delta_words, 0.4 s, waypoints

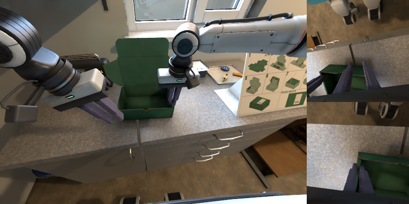R 80 345 317, 0 99 11, -100 1 -6, 8. L -127 291 202, 30 94 15, -95 31 -8, 30. Base. Head -5 47. Camera 409, 0 73 68, 100 0 0

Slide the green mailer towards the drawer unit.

R right 104 down 2 away 17 ccw 16 tipright 1 close 8 L right 0 tipaway 0 B500500500
